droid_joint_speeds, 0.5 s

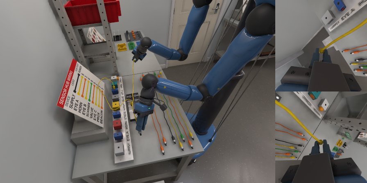R joints -8 6 119 -34 -105 -57, 505 -280 244, 32 -50 -80, 67 -48 57, 16. L joints -1 14 107 -31 -98 -61, 570 320 243, 33 51 -80, -68 -46 -57, 16. Torso joints 817. Base. Camera 598 640 814, -7 -70 -71, -98 17 -7

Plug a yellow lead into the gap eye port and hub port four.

[0.04, 0.04, 0.08, 0.37, 0.16, 0.55, 1.00, 0.01, 0.20, -0.18, 0.36, 0.22, 0.59, 1.00, 0.000, 0.000, 0.000, 0.000]
